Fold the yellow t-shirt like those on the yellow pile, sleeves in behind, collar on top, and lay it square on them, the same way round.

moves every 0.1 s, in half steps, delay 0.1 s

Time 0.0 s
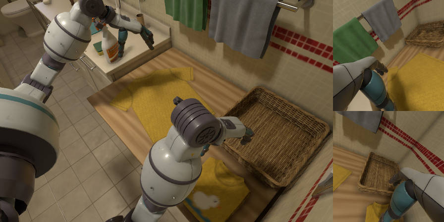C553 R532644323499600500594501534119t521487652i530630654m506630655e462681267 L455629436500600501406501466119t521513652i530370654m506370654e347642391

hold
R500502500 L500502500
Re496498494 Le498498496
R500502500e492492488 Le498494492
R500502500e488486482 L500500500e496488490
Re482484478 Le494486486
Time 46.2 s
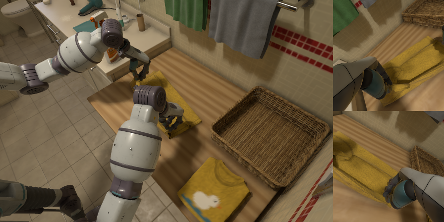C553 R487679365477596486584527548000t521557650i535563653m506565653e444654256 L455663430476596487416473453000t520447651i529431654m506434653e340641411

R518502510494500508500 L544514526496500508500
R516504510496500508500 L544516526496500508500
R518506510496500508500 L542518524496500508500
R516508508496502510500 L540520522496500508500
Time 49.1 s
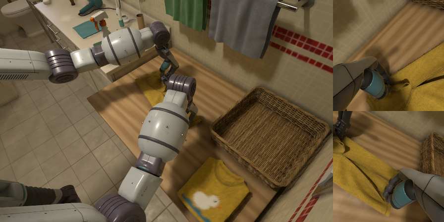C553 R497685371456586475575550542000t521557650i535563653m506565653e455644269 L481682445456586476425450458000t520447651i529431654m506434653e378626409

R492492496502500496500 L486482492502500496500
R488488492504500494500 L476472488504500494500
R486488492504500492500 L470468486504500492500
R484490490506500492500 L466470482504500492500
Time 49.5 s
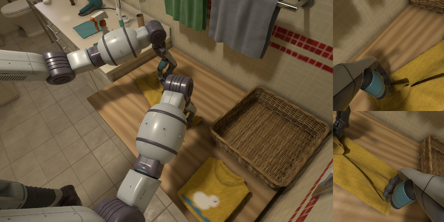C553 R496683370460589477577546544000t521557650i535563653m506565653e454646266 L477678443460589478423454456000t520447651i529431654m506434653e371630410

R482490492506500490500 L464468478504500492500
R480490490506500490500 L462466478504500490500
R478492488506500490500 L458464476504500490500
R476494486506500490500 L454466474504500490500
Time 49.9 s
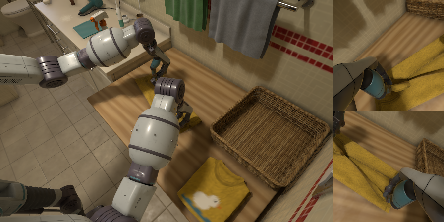C553 R492681368466592481580538545000t521557650i535563653m506565653e452648261 L470671438466592482419462455000t520447651i529431654m506434653e359636411

R474494486506500488500 L452468472506500490500
R474496486506500488500 L450478472506500490500
R476498486506500490500 L450486472504498490500
R476500486506500492500 L452492472504500492500
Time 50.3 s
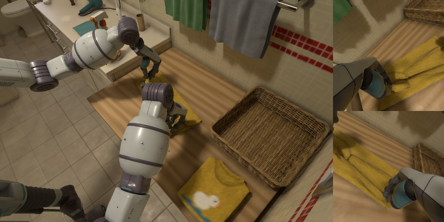C553 R487680365474595485583530547000t521557650i535563653m506565653e448651254 L461666433474596486417470453000t520447651i529431654m506434653e345641411

R478502486504500492500 L452496474504500492500
R478504488504500492500 L456498476504500492500
R482504490504500492500 L458500476502500494500e444510496
R482504490504500494500 L464498480502500494500
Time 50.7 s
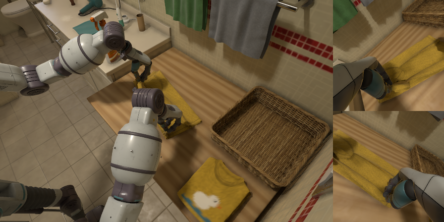C553 R483681363480597489585523548000t521557650i535563653m506565653e445654249 L452666428480597489415477452000t520447651i529431654m506434653e333644409

R488502492502500496500 L472500484502500496500
R494504496500500500500 L492504496
R504502504498500502500 L512504506498500504500
R512500508498500506500 L526502514496500506500
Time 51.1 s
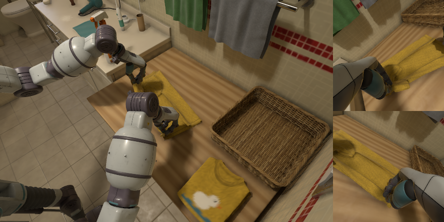C553 R482681362481598489585522548000t521557650i535563653m506565653e444654247 L449666427481598490415479452000t520447651i529431654m506434653e330644409

R514500508496500506500 L530506516496500508500
R514502506496500508500 L530508518496500508500
R514498508496500508500 L532508518496500508500
R516498508496500508500 L534510520496500508500
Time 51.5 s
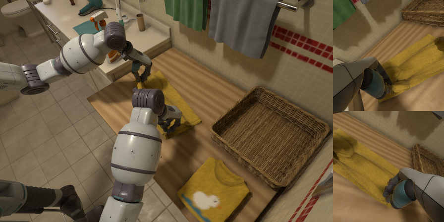C553 R484681364476596487584528547000t521557650i535563653m506565653e446653251 L455667430476596487416472453000t520447651i529431654m506434653e338642410

R516500510494500508500 L538512520496500508500
R516502510494500508500 L538514522494500508500
R518502510494500510500 L540516522494500508500
R518504508496500510500 L538520524496500510500
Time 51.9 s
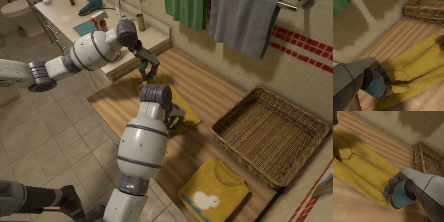C553 R487681365470594483582534546000t521557650i535563653m506565653e449651256 L463670434470594483418465454000t520447651i529431654m506434653e349639411

R516506508496500510500 L538522520496500510500
R514506508494500510500 L536522518496500508500
R514506508494500510500 L534522518496500508500
R514504510494500508500 L530524518496500508500
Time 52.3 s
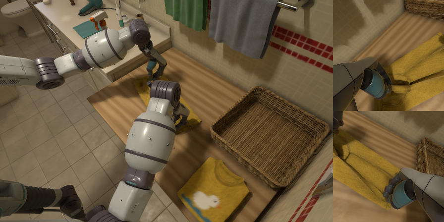C553 R490683367463591479579542545000t521557650i535563653m506565653e451649261 L470674438463591479421458456000t520447651i529431654m506434653e360635411

R514504508496500508500 L526524518496500508500
R512504506496500508500 L524524514496500506500
R512506504496500506500 L522524512496500506500
R510504506496500506500 L518520508498500504500
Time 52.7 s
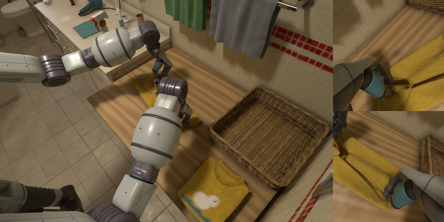C553 R492683368458588477577548543000t521557650i535563653m506565653e453647265 L474679441458588476424452457000t520447651i529431654m506434653e369631410

R508504506 L514516506498500504500
L508510504
R500500500500500500500
R500498500
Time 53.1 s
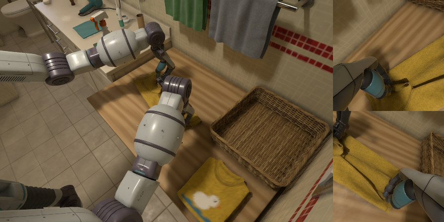C553 R493684369457587476576550543000t521557650i535563653m506565653e453646267 L476681442456586475425450458000t520447651i529431654m506434653e372630410

L498500500
hold
hold
hold
